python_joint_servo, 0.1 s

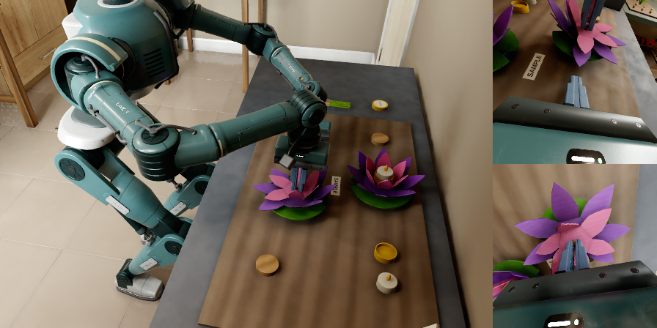R joints 86 42 -83 81 -93 95 130, 536 -253 815, -1 -1 -100, -100 3 1, 5. L joints 71 13 -85 66 -56 41 -64, 539 -123 773, 2 -87 -50, -100 -2 0, 0. Torso joints 244. Base. Camera 581 -957 1472, -17 74 -65, 97 22 -1
right.servo_j([1.498, 0.738, -1.444, 1.415, -1.632, 1.654, 2.272])
right.gripper.move(0.005)
left.servo_j([1.240, 0.236, -1.490, 1.152, -0.969, 0.708, -1.112])
left.gripper.move(0.000)
torso.move(0.244)
base.move(0.000, 0.000, 0.000)

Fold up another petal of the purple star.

right.servo_j([1.498, 0.739, -1.441, 1.415, -1.629, 1.655, 2.280])
right.gripper.move(0.000)
left.servo_j([1.254, 0.189, -1.498, 1.125, -0.979, 0.694, -1.086])
